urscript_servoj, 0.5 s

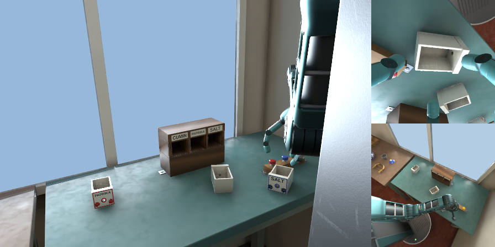R joints 22 11 101 -8 -88 -145, 440 -124 98, -4 29 -96, -55 79 26, 84, tips 0 -50 153, 44 25 153, -44 25 153. Torso joints 783. Base. Camera -251 217 430, 95 -6 -30, -7 -100 -4
servoj([0.3884, 0.1951, 1.7692, -0.1419, -1.5350, -2.5317])
rq_move(110)
set_thumb([0.000, -0.050, 0.153])
set_index([0.044, 0.025, 0.153])
set_middle([-0.044, 0.025, 0.153])
set_torso([0.783])
set_base([0.000, 0.000, 0.0000])

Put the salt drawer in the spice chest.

servoj([0.5166, 0.0484, 2.0020, -0.1024, -1.7409, -1.8715])
rq_move(111)
set_thumb([0.000, -0.050, 0.152])
set_index([0.043, 0.025, 0.152])
set_middle([-0.044, 0.026, 0.153])
set_base([0.000, 0.000, 0.0001])
